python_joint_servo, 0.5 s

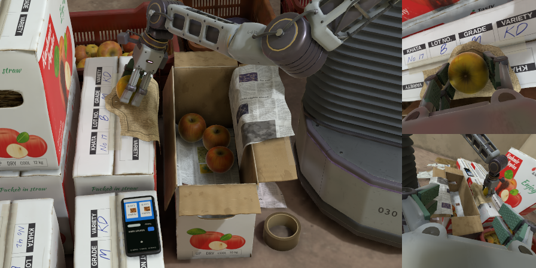R joints 8 31 -18 97 -81 72 -87, 503 -95 518, 3 94 -34, 99 2 13, 112. L joints 40 27 -56 65 22 -69 -115, 693 290 342, 34 28 -90, 48 -87 -8, 66. Torso joints 24. Camera 60 1478 1427, 25 -69 -68, -93 -36 1
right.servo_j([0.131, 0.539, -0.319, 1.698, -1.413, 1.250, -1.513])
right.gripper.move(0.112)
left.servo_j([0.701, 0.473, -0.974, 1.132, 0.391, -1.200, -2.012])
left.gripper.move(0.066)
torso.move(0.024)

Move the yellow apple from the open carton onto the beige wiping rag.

left.servo_j([0.695, 0.472, -0.974, 1.130, 0.391, -1.189, -2.008])
left.gripper.move(0.092)
